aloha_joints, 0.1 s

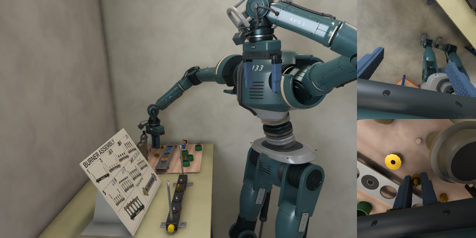R joints 60 86 -95 74 -81 55 -35, 324 -617 46, 1 0 -100, 35 -93 0, 16. L joints 146 71 -103 119 127 -115 54, 290 308 475, 0 0 -100, 0 -100 0, 110. Torso joints 478. Base. Camera 842 1045 615, -36 -90 -24, -92 39 -8
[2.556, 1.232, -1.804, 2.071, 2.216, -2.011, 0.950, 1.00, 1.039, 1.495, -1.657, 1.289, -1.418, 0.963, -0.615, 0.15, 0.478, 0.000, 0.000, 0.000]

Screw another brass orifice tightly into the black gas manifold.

[2.555, 1.231, -1.804, 2.070, 2.216, -2.010, 0.949, 1.00, 1.092, 1.561, -1.599, 1.428, -1.494, 1.064, -0.620, 0.00, 0.478, 0.000, 0.000, 0.000]
